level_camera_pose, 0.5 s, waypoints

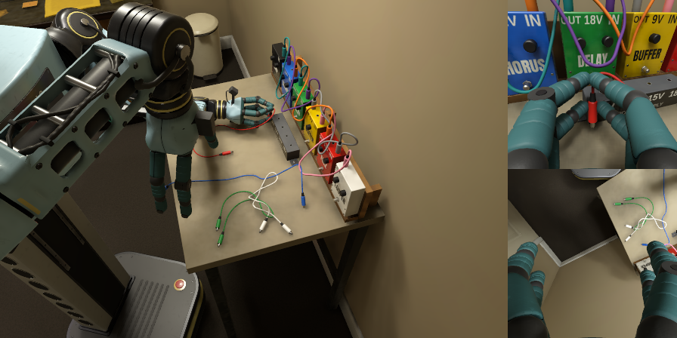R -117 443 353, 0 100 0, 23 0 97, 112, tips 19 -66 131, 19 66 131, -19 66 131, -19 -66 131. L 12 830 895, 100 10 -1, -1 0 -100, 0, tips 19 3 132, 19 -9 133, -19 -11 131, -19 12 131. Base. Camera 888, -3 78 62, 100 4 0
R471611338500600500523500597112t500500500i500500500m500500500r500500500 L503708474600510499499500400000t500500500i500500500m500500500r500500500 B500500500

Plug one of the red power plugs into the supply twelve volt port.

L500704473600506494494500400000t500483491i500527484m500523489r500477489
